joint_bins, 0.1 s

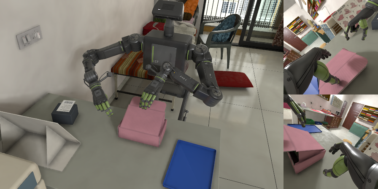R joints 61 55 -63 97 95 -43 -2, 533 -158 902, -2 41 -91, 80 56 24, 65, tips 15 7 124, 24 87 126, 7 87 126, -10 40 66, -21 39 60. L joints 64 28 -64 130 30 -97 69, 443 28 954, 20 -11 -97, -96 19 -22, 87, tips 15 4 125, 21 -98 125, 4 -98 125, -12 -99 122, -28 -99 105. Torso joints 367. Base. Camera 1437 395 1703, -78 -31 -55, -39 92 3

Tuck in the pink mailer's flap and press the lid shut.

135 115 127 111 131 113 105 204 128 126 128 128 131 128 128 131 128 128 128 128 128 128 128 125 128 127 129 127 128 129 237 128 128 128 128 128 128 128 128 128 128 128 128 128 128 128 128 128 128 128
